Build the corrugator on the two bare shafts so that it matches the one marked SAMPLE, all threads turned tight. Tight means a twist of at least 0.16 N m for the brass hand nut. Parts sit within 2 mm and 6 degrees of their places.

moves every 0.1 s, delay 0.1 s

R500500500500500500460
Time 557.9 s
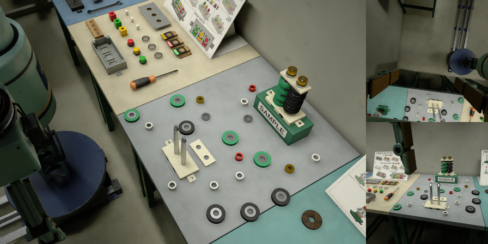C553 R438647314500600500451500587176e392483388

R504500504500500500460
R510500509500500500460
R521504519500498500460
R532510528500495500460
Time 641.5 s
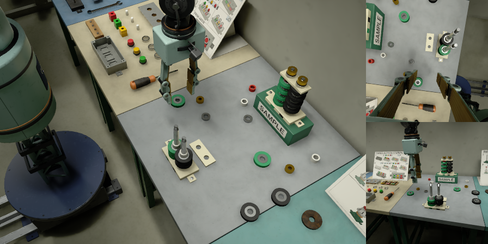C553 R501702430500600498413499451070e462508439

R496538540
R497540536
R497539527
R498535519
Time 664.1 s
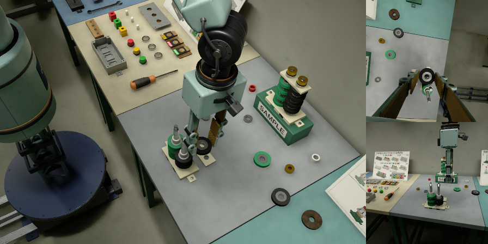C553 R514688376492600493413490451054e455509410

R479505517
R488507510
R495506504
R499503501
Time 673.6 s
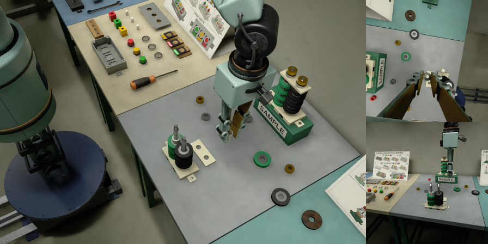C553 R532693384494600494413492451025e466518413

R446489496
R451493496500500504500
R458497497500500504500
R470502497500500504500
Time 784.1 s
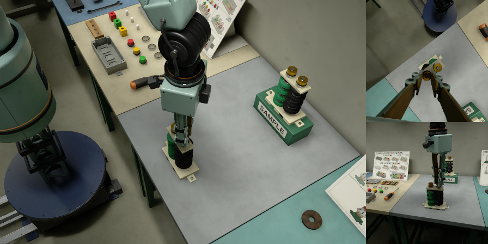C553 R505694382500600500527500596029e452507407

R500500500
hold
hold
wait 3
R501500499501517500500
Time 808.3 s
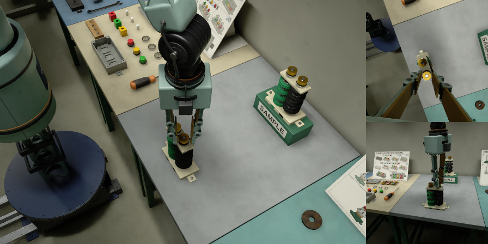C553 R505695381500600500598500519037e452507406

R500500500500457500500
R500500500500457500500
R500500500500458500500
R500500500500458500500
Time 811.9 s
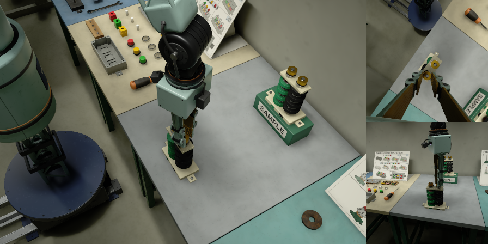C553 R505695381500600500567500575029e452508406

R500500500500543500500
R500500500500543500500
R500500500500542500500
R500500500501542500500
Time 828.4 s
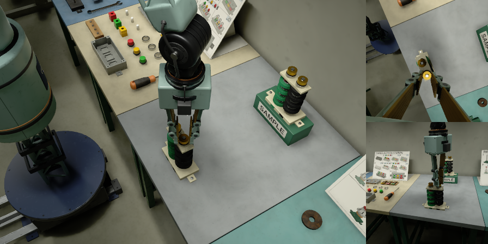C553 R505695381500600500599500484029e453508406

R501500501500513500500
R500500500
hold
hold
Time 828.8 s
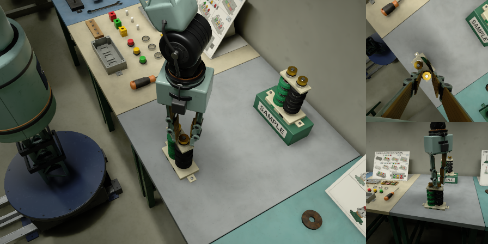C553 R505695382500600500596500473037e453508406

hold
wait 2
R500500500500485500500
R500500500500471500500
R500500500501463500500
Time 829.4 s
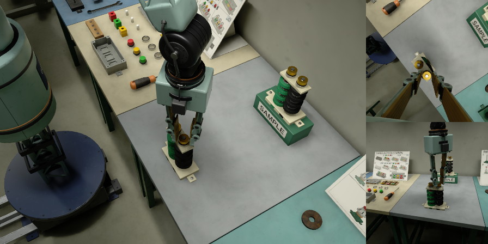C553 R505695381500600500599500486037e453508406

R500500500501463500500
R500500500500463500500
R500500500500466499500
R500500500500478500500
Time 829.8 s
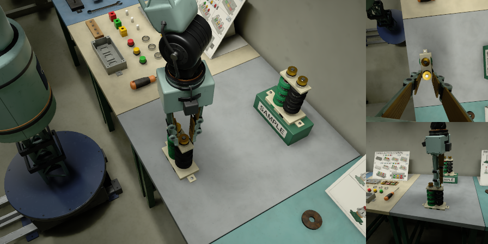C553 R505695382500600500592500539037e452508406

R500500499500492500500
hold
R500500500500501500473
hold
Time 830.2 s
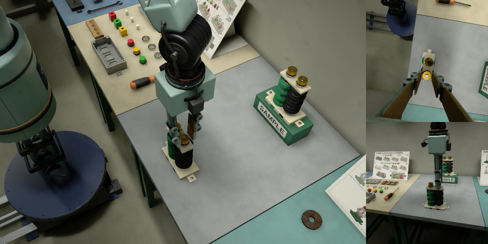C553 R505695381500600500586500550037e452508406

R500500500500500500500
hold
hold
hold
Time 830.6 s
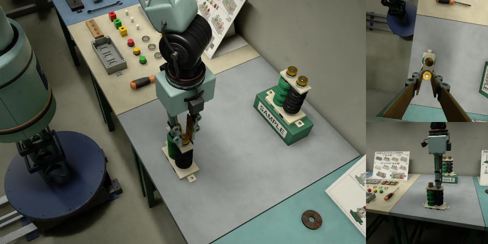C553 R505695381500600500586500550028e453508406

R500500500500503500500
R500500500500515500500
R500500500500529500500
R500500500500537500500
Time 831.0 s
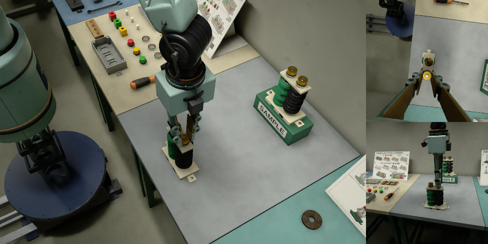C553 R505695381500600500593500538028e453508406

R500500500500539500500
R500500500500538500500
R501500500500535500510
R501500500500523500500
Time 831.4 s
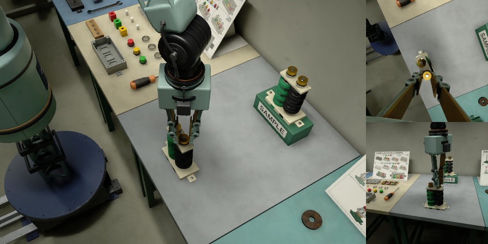C553 R505695381500600501599500483028e452508406

hold
hold
hold
hold
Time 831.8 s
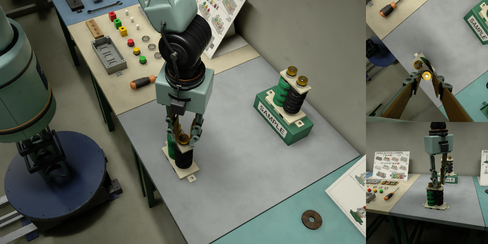C553 R506695381500600501595500470038e453508406

R500500500500483500500
R500499500500467500500
R500499500500459500500
R500500500500461500500
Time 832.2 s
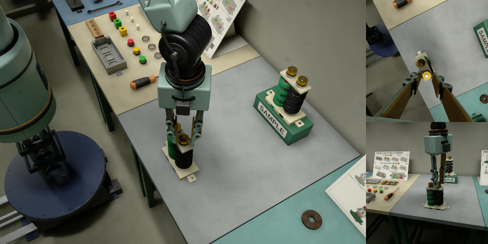C553 R506694381500600500600500507038e452508406

R500501500500475500500
R500500500500490500500
hold
R500500500500500500472
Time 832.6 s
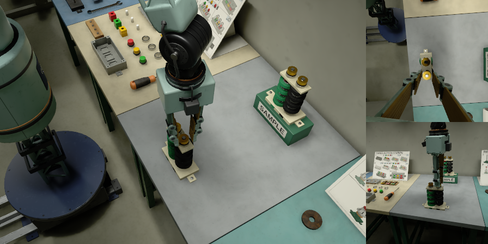C553 R505694381500600500596500530038e452508406

hold
hold
hold
R500500501500503500500
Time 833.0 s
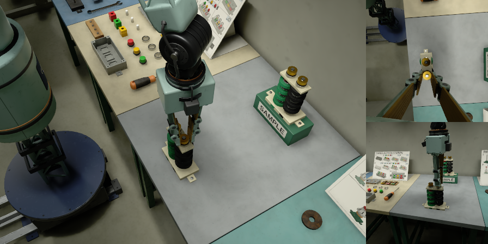C553 R505695381500600500596500530028e453508406

R500500501500515500500
R500500500500526500510
R500500500500521500500
hold
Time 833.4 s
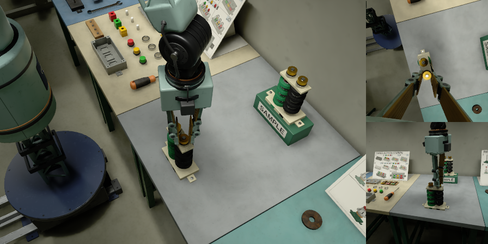C553 R505695381500600500600500505038e453508406

R500500501500502500500
hold
hold
hold
R500500500500482500500
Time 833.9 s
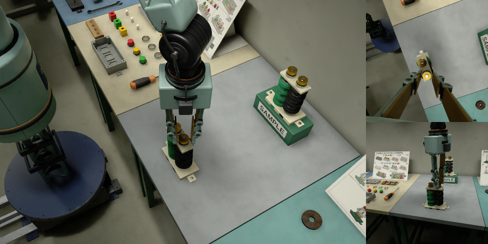C553 R505695382500600500600500503038e453508406

R500500500500465500500
R500500500500457500500
R500499500500459500500
R500499500500474500500
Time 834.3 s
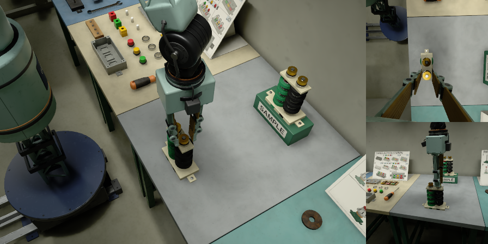C553 R505695382500600500588500548038e453508406

R500500500500490500500
hold
R500500500500500500472
hold
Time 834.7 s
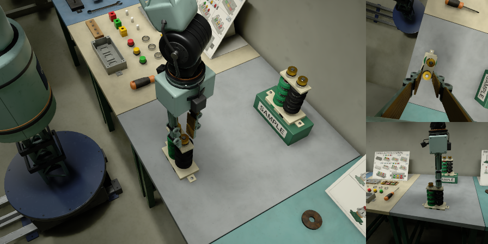C553 R505695382500600500579500562038e453508406

R500500500
hold
hold
hold
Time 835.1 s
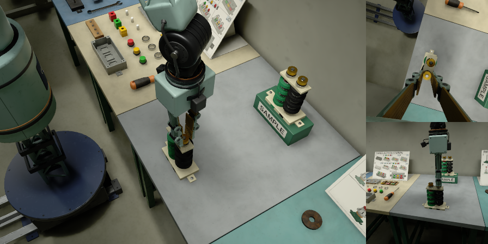C553 R505694382500600500579500562028e452507406

R500501500500502500500
R500501500500513500500
R500501500500524500500
R500501500500531500500
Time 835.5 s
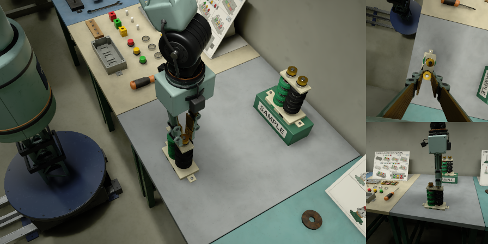C553 R505694382500600500588500548028e452507406

R500501500500530500510
R500501500500520500500
hold
hold
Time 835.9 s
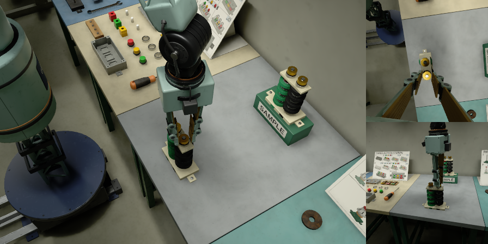C553 R505695382500600500598500522038e453508406

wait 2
R500492500
R500483500500500500540
R500469500500500500540
R501459500500500500540
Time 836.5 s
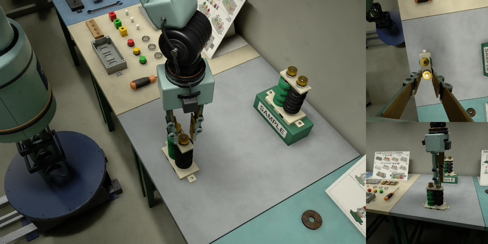C553 R505690382500600500598500522044e449504408

R500452500501500500530
R500452500
R500459499
R500466500
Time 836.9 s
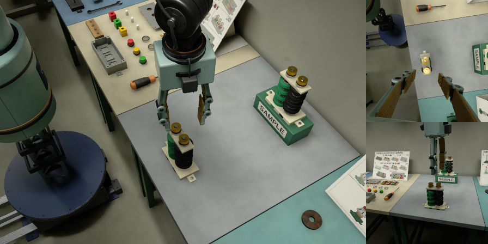C553 R505671381501600500598499522080e437494413

R500477499
R501486499
R500495500
R500498500
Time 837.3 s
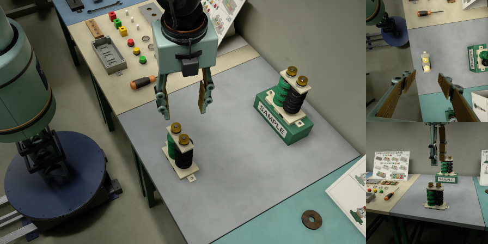C553 R506662381500600501598499522080e433491415

hold
hold
hold
hold
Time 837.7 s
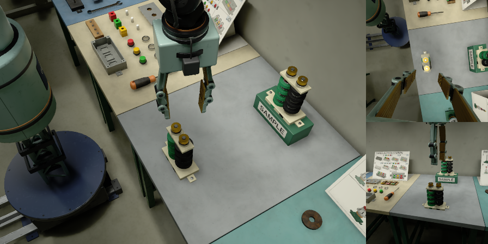C553 R505662381500600501598500522080e433491415

hold
hold
hold
hold
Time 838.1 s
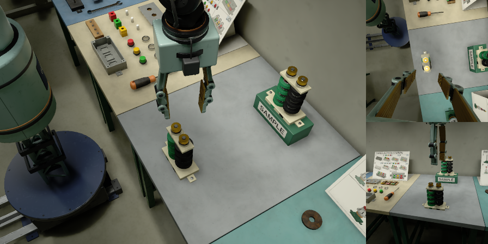C553 R505662381500600501598500522080e433491415

hold
hold
hold
hold
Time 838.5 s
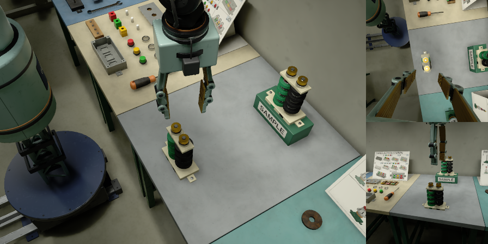C553 R505662381500600501598500522080e433491415

done
